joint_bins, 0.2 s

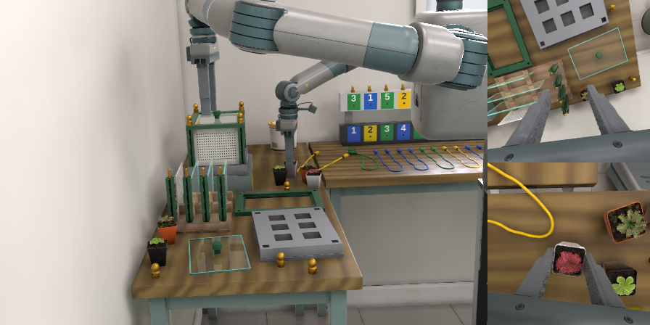R joints 81 75 -104 107 -99 69 -145, 489 -505 48, 0 0 -100, 3 100 0, 48. L joints 103 19 -88 83 -79 98 -115, 650 59 347, 0 0 -100, 0 100 0, 60. Torso joints 781. Base. Camera 334 1522 586, 15 -96 -25, -99 -14 -5

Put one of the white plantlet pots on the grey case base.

129 128 129 129 129 129 128 93 127 128 127 127 127 128 128 120 128 128 128 128
